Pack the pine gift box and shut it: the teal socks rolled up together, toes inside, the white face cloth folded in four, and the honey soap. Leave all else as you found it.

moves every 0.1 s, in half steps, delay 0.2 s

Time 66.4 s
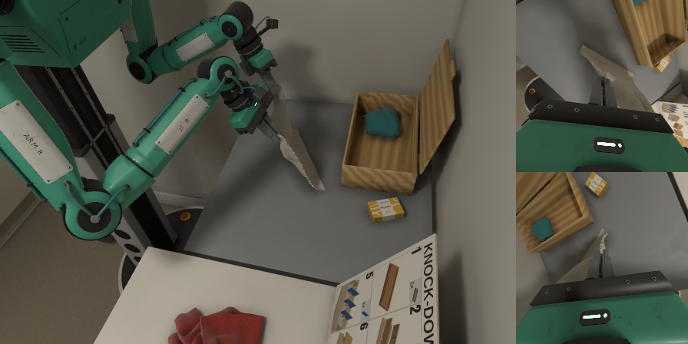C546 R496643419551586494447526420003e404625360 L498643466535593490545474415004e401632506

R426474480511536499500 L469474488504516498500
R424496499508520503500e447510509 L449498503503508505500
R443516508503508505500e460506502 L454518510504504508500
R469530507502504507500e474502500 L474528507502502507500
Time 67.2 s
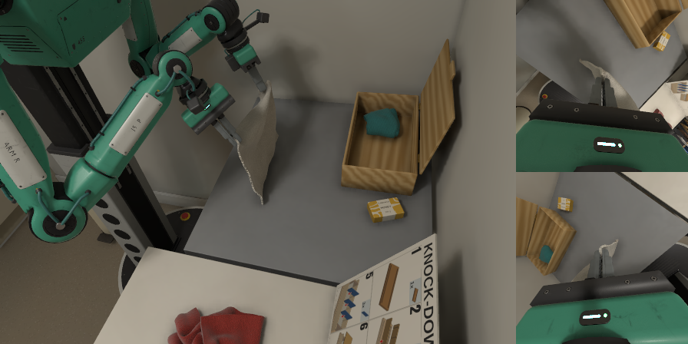C546 R475638411547587486421534450003e385629364 L491638461535593489530478407004e402632509

R563544481503500505500e540496498 L563546481
R562544480501500506500e544494496 L562546480
R560546481502500507500e543492501 L563544481502500501500
R563546481502500507500e545492505 L563544481
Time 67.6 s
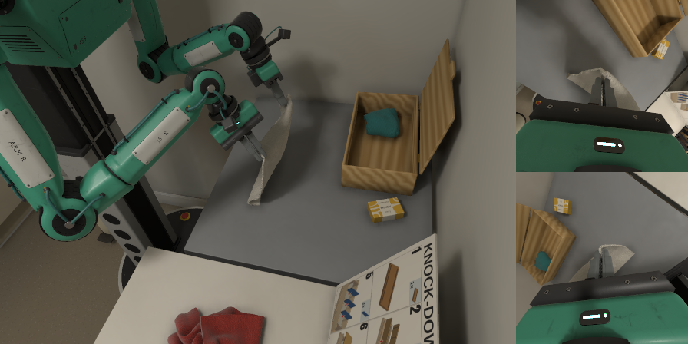C546 R487647408544589487420532450003e392628364 L502648458536593489530478407004e409632506

R564546479502500507500e546492506 L563546481500502503500
R562546480502502507500e548490507 L562546480502502504500
R560546481503502505500 L562546480502500504500
R559548483503500505500 L560548481502500504500
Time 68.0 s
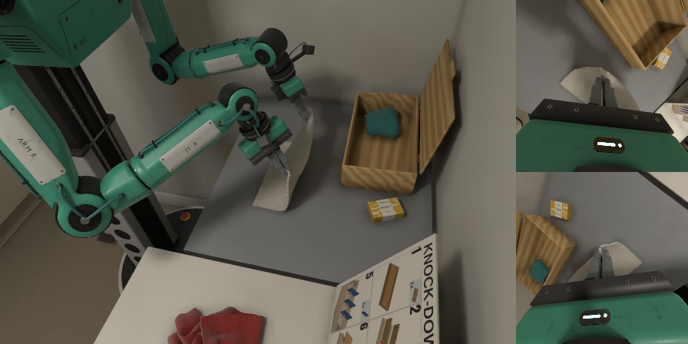C546 R503659403538592488418528450003e401627364 L518659453534593490530479407004e420632502

R558550482502500507500 L559550483501500506500
R558550482502500507500 L558550482501500506500
R541536486 L541536486502500504500
R517514495
